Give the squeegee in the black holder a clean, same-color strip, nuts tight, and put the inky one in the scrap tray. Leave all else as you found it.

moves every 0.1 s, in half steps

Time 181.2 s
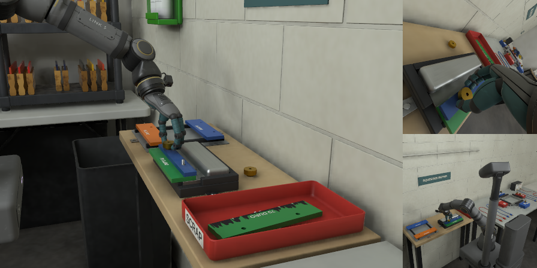C515 R481568478500600499570500429034t513516605i520562606m505563606e396485470

R497502503502354501500
R494504504502364501500
R497502503502382501500
R500498500501404498500
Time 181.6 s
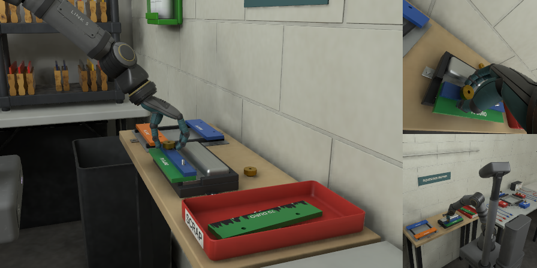C515 R480569479498600499600502499034t513516605i520562606m505563606e395476453

R503494499501422496500
R505494498501434496500e526492435
R503494497501438498500
R503496497500438500500
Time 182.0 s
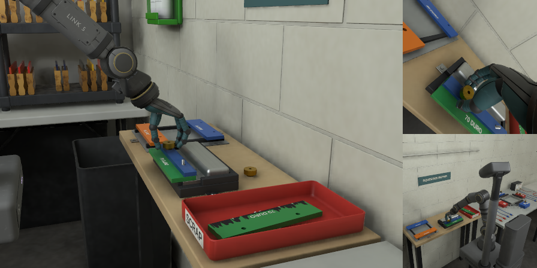C515 R480569479500600499592501539034t513516605i520562606m505563606e400474441

R503496499500430500500e536506443
R502496501503422499500
R503496503504416500500
R504496501504402500500
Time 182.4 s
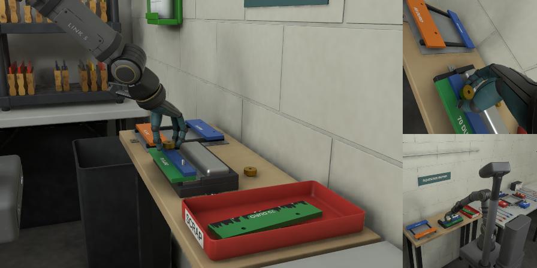C515 R480569479500600499569501573034t513516605i520562606m505563606e406476432

R504496501503380499500
R503498499503360499500
R501498496503348499500
R502500494502344501500
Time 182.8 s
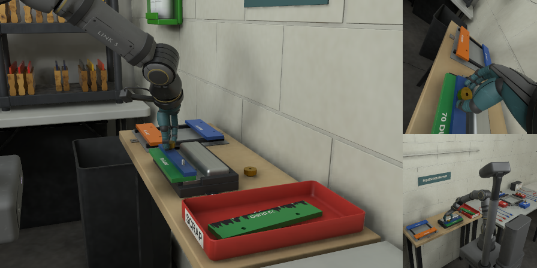C515 R480568480500600500503500600034t513516605i520562606m505563606e420483426

R500502494500344500500
R500502494499344502500
R500502496497344501500
R501500496497344501500
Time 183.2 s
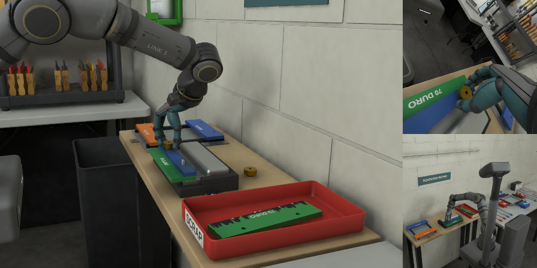C515 R480568479500600501424500566034t513516605i520562606m505563606e435499430

R501500498498344499500
R501498498499370502500
R498498499497416501500
hold
